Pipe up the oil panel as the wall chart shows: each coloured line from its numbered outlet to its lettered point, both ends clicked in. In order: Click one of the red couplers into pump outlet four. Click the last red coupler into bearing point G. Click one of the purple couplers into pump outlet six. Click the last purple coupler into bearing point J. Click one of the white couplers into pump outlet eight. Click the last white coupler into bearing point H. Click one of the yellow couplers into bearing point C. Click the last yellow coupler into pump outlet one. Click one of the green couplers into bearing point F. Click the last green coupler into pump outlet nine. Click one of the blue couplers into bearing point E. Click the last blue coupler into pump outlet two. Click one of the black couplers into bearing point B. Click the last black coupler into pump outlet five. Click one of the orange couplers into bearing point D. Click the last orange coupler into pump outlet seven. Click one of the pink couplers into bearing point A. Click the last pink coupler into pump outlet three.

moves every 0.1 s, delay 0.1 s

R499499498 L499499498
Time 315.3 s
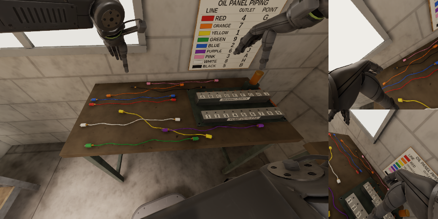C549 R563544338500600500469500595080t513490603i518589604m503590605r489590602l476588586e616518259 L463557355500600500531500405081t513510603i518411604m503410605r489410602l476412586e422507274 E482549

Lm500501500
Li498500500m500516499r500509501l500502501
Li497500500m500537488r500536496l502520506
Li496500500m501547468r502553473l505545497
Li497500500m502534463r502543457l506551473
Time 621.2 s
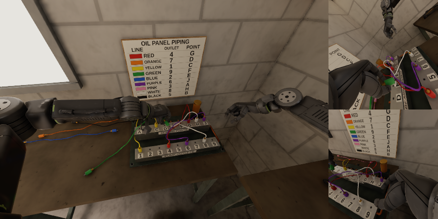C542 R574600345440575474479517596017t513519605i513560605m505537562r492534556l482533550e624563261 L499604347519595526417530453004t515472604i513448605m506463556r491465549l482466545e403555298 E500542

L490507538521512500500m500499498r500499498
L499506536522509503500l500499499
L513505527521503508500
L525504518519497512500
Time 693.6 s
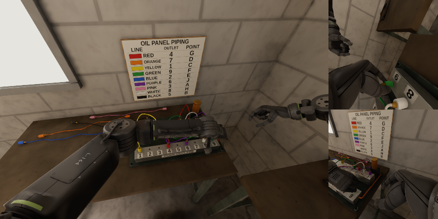C542 R599600339444581483472500596016t512519604i513560605m506537562r492534555l482533550e626562251 L561627338498590544400500494004t513473605i513450606m506463557r492467552l482467546e466580305 E500542

hold
Lm500500498r500500498l500499498
Lm500500498
hold
Lm500499498r499499499l500499499
Lt501490497i502510497m500500499
Lt500501500i500501500m500500501r500500501l500500501
Li500499500r501501501l500501501
Lt500501500i499499500
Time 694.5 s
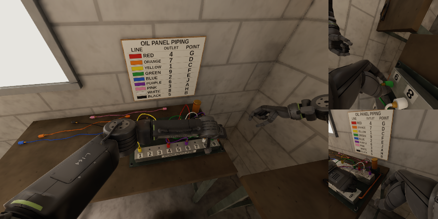C542 R599600339444581483472500596016t512519604i513560605m506537562r492534555l482533550e627562251 L561627338498590544400500494007t513475605i513448606m506463554r492467549l482466544e466580305 E500542

Lt500502500i500498500
Lt500503500i500498500
Li500497499
Lt500501500m500500501r500500501l500500501
Lt500499500i500499500m500499503r499500503l501501503
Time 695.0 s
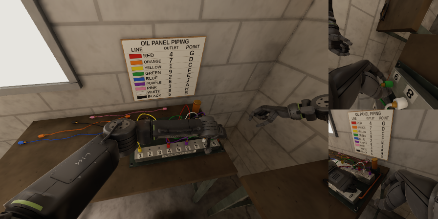C542 R599600339444581483472500596016t512519604i513560605m506537562r492534555l482533550e627562250 L561627338498590544400500494011t513477605i513445605m506463555r493467550l482466544e466580305 E500542

Lm500501506
Li500501500l500500503
Lm499500502r500500502l500500502
Lm499500502
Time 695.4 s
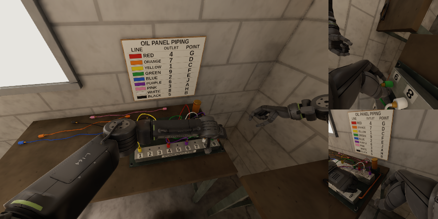C542 R599600339444581483472500596016t512519604i513560605m506537562r492534555l482533550e627562250 L561627338498590544400500494009t513476605i513446606m505463560r492467553l482467548e466580305 E500542

L499499500t500499500r500500502l500500501
L499499501m500500502l500500501
Ll500500501
Lr500499501
hold
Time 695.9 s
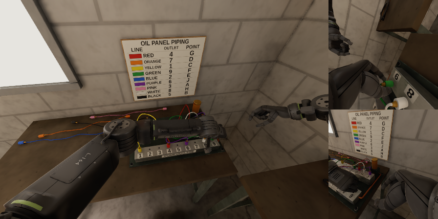C542 R599600339444581483472500596016t512519604i513560605m506537562r492534555l482533550e627562250 L561627338498590544400500494009t513475605i513446606m505463562r492467555l482467549e466580305 E500542

hold
Lt500493500i500506500
hold
Lt500495500i501507500
Lt500494498i501507498
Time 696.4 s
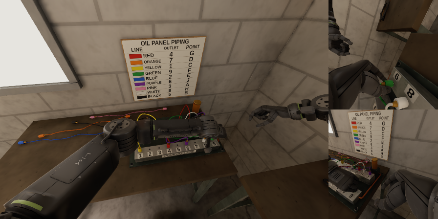C542 R599600339444581483472500596016t512519604i513560605m506537562r492534555l482533550e627562251 L561627338498590544400500494005t513473606i513448606m505463562r492466555l482467550e466580305 E500542

Lt501487495i502513495m500500498r500500498l500500499
Lt502480492i503519492m500500497l501500498
Lt502480492r500500497
Lm500500497l501500498
Lr500500498l500500498
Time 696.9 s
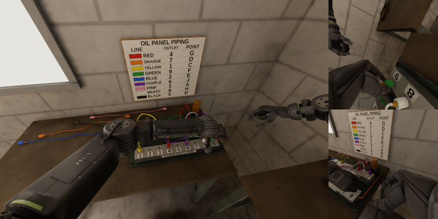C543 R599600339444581483472500596016t512519604i513560605m506537562r492534555l482533550e626562250 L561627338498590544400500494003t513472605i513449606m505463558r492466552l483467547e466580305 E500542

Lm500500497r500500498l500500498
hold
Lm500500498r500500498l500500498
Lm500500498r500500498
hold
Lm500500498r500499498l500499499
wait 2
L498499499496500500500
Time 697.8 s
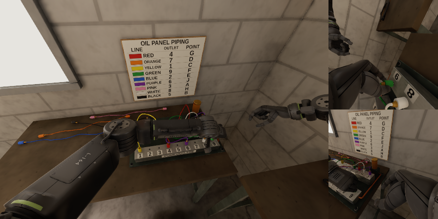C543 R599600339444581483472500596016t512519604i513560605m506537562r492534555l482533550e626562250 L561627338498590544400500494003t513472605i513449606m505463554r492466548l482466544e466580305 E500542

L498499500492500500500
Li503519492m500499499r499499499l500499499
hold
hold
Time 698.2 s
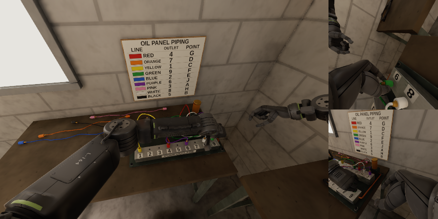C542 R599600339444581483472500596016t512519604i513560605m506537562r492534555l482533550e626562250 L561627338498593538400500494004t513471605i513449606m505462553r492465547l482465543e466580305 E500542

hold
Lt502479491i504522490r500499500
L499500499499499499500t503475489i505526487
L499501499t503474488
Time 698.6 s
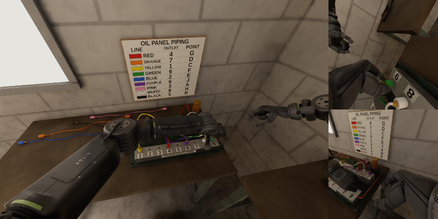C542 R599600339444581483472500596016t512519604i513560605m506537562r492534555l482533550e626562250 L561627338498593537400500494003t513471604i514449606m505462553r491464547l482465543e466580305 E500542

L498502499i504527486
L497504499500500500500t504474488
L497506499
L496507499
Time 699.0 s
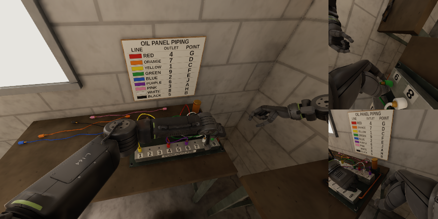C542 R599600340444581483472500596016t512519604i513560605m506537562r492534555l482533550e627562251 L561628339498593537400501494003t512471604i513449606m505462553r491464547l482465543e466580305 E500542

L496508499
hold
hold
hold
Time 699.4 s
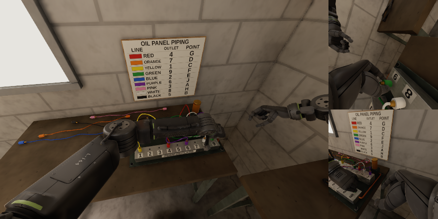C542 R599600340444581483472500596016t512519604i513560605m506537562r492534555l482533550e627562251 L561628339499593537400501494003t511470604i513448606m505462553r491464547l482465543e466581306 E500542

L496509500t506472486i506532483
L495511500t508466480i508537476
L494513500t508465479i508538475
L494514500t507464478i508538476
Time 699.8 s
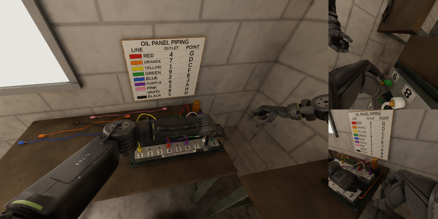C542 R599600340444581484472500596016t512519604i513560605m506537562r492534555l482533550e627562251 L560629339499593537400501494002t511469604i513447606m505462553r491464547l482465543e465581306 E500542

L494513500t507466479
Lt508468481i509541475
hold
hold
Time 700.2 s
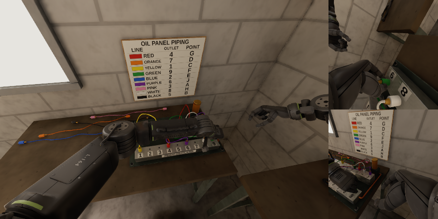C542 R599600340444581484472500596016t512519604i513560605m506537562r492534555l482533550e627562251 L560631339499593537400502494000t509464602i512443606m505462553r491464547l482465543e465582305 E500542

hold
L498504500
L498499499
L498496499
L498495499
L498495498
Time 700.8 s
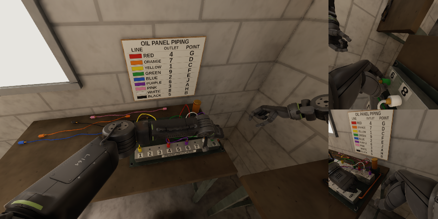C542 R599600340444581483472501596016t512519604i513560605m506537562r492534555l482533550e626562251 L559630338499593536400501494000t510465602i513443606m505462553r491464547l482465543e464581305 E500542

hold
hold
hold
Lt504483492i504525491
Lt499500500i500501500
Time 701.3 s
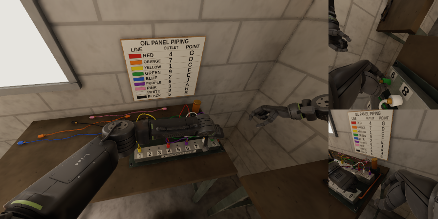C543 R599600339444581483472500596016t512519604i513560605m506537562r492534555l482533550e626561250 L559630338498593536400500494000t511465602i513443606m505462553r491464547l482465543e464581305 E500542

L498496497t500501500i499499500
Lt499501500i496498500
Lt500502499i499499499
Lt500503500i499499499
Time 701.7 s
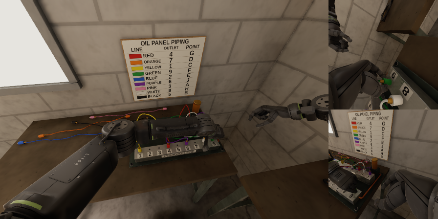C542 R599600339444581484472500596016t512519604i513560605m506537562r492534555l482533550e627562251 L559629338498593537400500494004t510466603i514439607m505462553r491464547l482465543e464581305 E500542

Lt501511501i499496499m500501503r500502502l500501503
Lt502512502i499496499m500502506r500502503
Li499499500m500502506r500501505l501502505
Lt501505501i500503500m500500505l500500503
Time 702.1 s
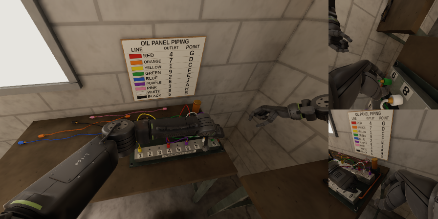C543 R599600339444581483472500596016t512519604i513560605m506537562r492534555l482533550e626562250 L559629338498593536400500494013t511475603i513436606m505463556r491466549l481466545e464581305 E500542

L499494498t501503501i500504500m500500504r500500502l500500502
L499485497500499500500r500500502l500500501e500490503
R490498501499501499500 L496470496498498500500i500502500m500500502l500500501
R475496504497502499500 L491456494496496499500r500500502
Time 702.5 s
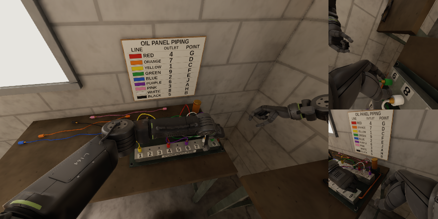C543 R599600339444581483472501596016t512519604i513560605m506537562r492534555l482533550e626562251 L559626338498593536400500493017t513481605i513439606m505464562r491466553l482467548e464578306 E500542

R455493507495503500500 L481446494493493498500l501500501e483467512
R438490510494503501500 L468441495488490496500r500500501e469463513
R427487510494502502500 L452445499484486494500e455471511
R423486508494502503500e492503527 L438456502481484492500e442484506
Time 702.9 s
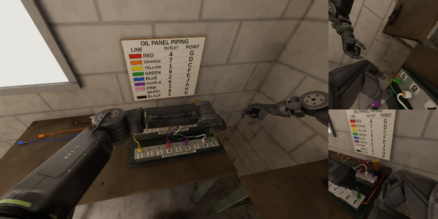C542 R584598342444580480475506597016t512519604i513560605m506537562r492534555l482533550e625563256 L552609336498596528401502485017t513481605i513440606m505464562r492466555l482467549e454568310 E500542

R432493504495501504500e492503524 L428471506479483490500l500501501e432502499
R449507502496501505500 L422485508478483489500e427516491
R469515500497501504500 L420496510479484487500e426523483
R485513499 L419505511480484487500
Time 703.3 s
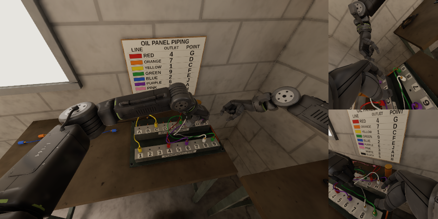C543 R564597344440576476476511596016t512519604i513560605m506537562r492534555l482533550e623564262 L530599337507600505407508465017t513481605i513440606m505464562r492466555l482467550e431571308 E500542

L419509512481484486500
L418512512483484487500
L418512512484483487500
L418513512486482488500
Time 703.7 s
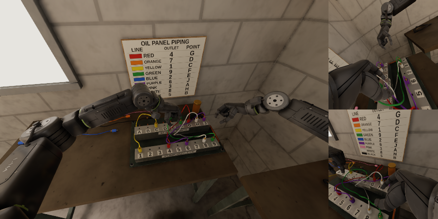C543 R562600344439575476476512596016t512519604i513560605m506537562r492534555l482533550e623565262 L508602341521597489415512449017t513481605i513440606m505464562r492466555l482468550e413577301 E500542

L419513512487481489500e449505458
L419513512489480490500
L420512512490479491500
L421512512491478492500
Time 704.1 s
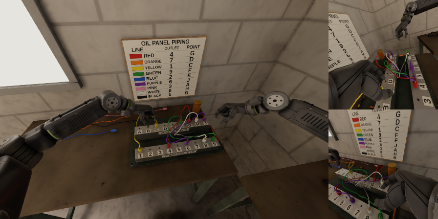C543 R562600344439575476476511596016t512519604i513560605m506537562r492534555l482533550e623565262 L481606345537591480430514430017t513481605i513440606m505464562r492466555l482468550e395579286 E500542

L421513513492477493500
L421513513492476494500
L422513513492475495500
L423514513493474496500
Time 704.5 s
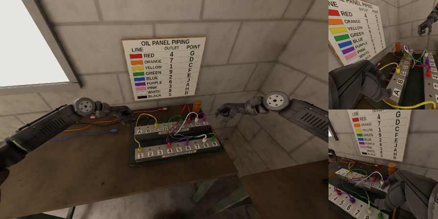C542 R562600344439575476476511596016t512519604i513560605m506537562r492534555l482533550e623565263 L452610350552584484455511411017t513481605i513440606m505464562r492466555l482468550e382578270 E500542

L424518513493473495500e486492477
L426523513493471494500e489494480
L434529512494471493500e493499485
L447534510495473493500e497505490
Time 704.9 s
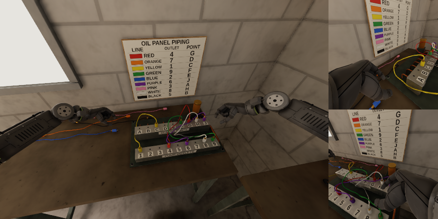C542 R562600344439575476476511596016t512519604i513560605m506537562r492534555l482533550e623565263 L427617356561579495486504401017t513481605i513440606m505464562r492466555l482468550e378576262 E500542

L463536508497478493500e500509494
L479534505498483494500
L492528503499488495500
L499521501500492496500
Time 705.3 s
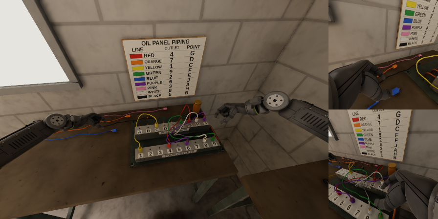C542 R562600344439575476476512596016t512519604i513560605m506537562r492534555l482533550e624565263 L415628359567574507511500401017t513481605i513440606m505464562r492466555l482468550e378579260 E500542

L502514500500495498500
hold
hold
hold
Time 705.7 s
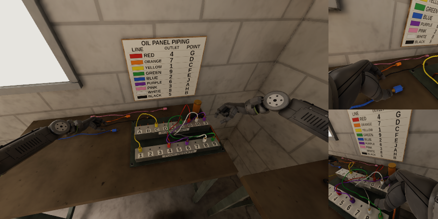C542 R562600344439575476476511596016t512519604i513560605m506537562r492534555l482533550e623565263 L415632359568572511516500401017t513481605i513440606m505464562r492466555l482468550e379580260 E500542

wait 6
L501500499
hold
hold
L501499499
hold
hold
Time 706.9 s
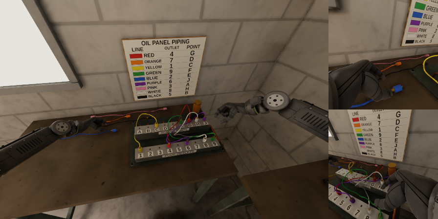C542 R562600344439575476476512596016t512519604i513560605m506537562r492534555l482533550e623565263 L416632359568572511516500401017t513481605i513440606m505464562r492466555l482468550e379580261 E500542

hold
L509507499501499499500t500497499i500503499
L517514499t500492498i500507498m500500499l500500499
L522520500501499499500t500498500i500502500m500499500l501500500
L520521501t500496499i500504499m500500499l500500499
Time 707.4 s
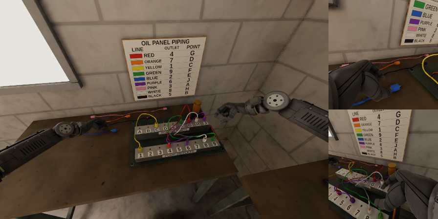C542 R562600344439575476476512596016t512519604i513560605m506537562r492534555l482533550e623565263 L419635359569572512517500401010t513476604i513444604m505464562r492466555l482467550e379581261 E500542

L515519500t500493498i501507498m500500498r500500498l500500498
L509515500t500501500i500499500m500500501r500500501l500499500
L505510499t500498500i500501500m500500501r500501500
L502505499t500503501i500498501r500500501l500500501
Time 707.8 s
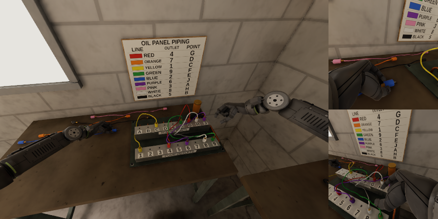C542 R562600344439575476476512596016t512519604i513560605m506537562r492534555l482533550e623565263 L424641360569572512518500402007t513474603i513446604m505464561r492466555l482467549e381585263 E500542

Lt500497500i501504500m500500499r500500499l500500499
Lt500492498i501508498m500500497r500500497l500500498
Li501509498l501500498
Lt499494499i500505499m500500497l501499498
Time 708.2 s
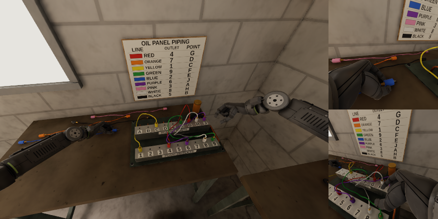C542 R562600344439575476476511596016t512519604i513560605m506537562r492534555l482533550e623565263 L424642360569571513518501402004t515473603i514448604m506464559r492466553l482467548e382586263 E500542

Lt499493498i500507498m500500497r500500498l501499498
Lt499492498r500500498
Lt499491497i501509497m500500497r500500498l500500498
Lr500500498
hold
Lm500499498r500499498l500500498
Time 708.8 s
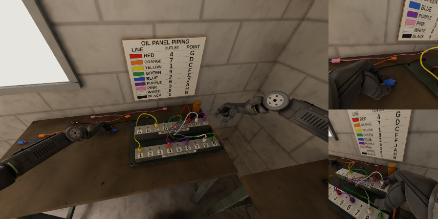C542 R562600344439575476476511596016t512519604i513560605m506537562r492534555l482533550e623565263 L424642360569571513518501402004t514472603i513448604m506463555r492466550l482466545e382586263 E500542

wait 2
L502490499499505506500t499492498i501508498m500499499r500499499l500499499
L503480500499510512500
L506470500500514516500t500494499i501505499
L508468500501516517500t501495499i501504499
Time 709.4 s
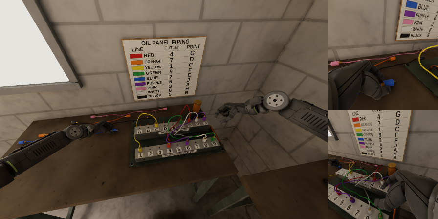C542 R562600344439575476476512596016t512519604i513560605m506537562r492534555l482533550e623565263 L425639360564577508511501401005t513472604i513448605m506462553r492465547l482465543e381582265 E500542

L511467499503517517500i501505499m500501501l500500501
L514468499504517517500t501492498i501507498
L517469499505517516500t501493498
L520470499506518515500t501493498
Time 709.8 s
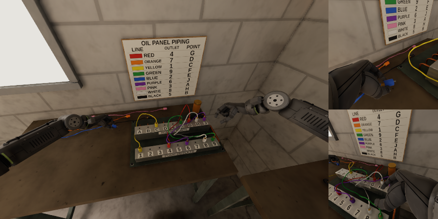C542 R562600344439575476476511596016t512519604i513560605m506537562r492534555l482533550e623565263 L428628360548588500491504400005t513472604i514448605m506463553r492465547l481465543e381577267 E500542

L523471499507518515500t501492498i501508498m500500499r499499500
L524472498508518514500t500495499i500505499
L526472498510518513500t501497499i500503499m500500501r500500501e504490512
L527472498511518512500m500500503r500501502l501501501
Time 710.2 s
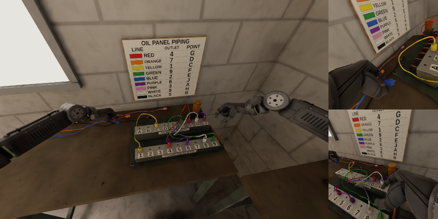C542 R562600344439575476476512596016t512519604i513560605m506537562r492534555l482533550e623565263 L435619360532595499470509405005t513472604i513448605m506463553r491464547l481465544e382574271 E500542

L529472498511517512500r500501502l501501502
L530473498512517511500m500500502r500501502
L532473498513517511500
L534474499513517511500
